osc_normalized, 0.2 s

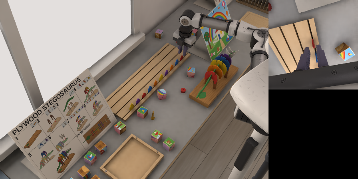R 779 -158 71, 0 0 -100, -96 -26 0, 18. Base. Camera -103 800 1232, 53 -38 -75, -59 -81 -1

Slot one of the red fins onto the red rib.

[-0.002, -0.002, -0.009, 0.000, 0.000, 0.000, 0.67, 0.000, 0.000, 0.000]
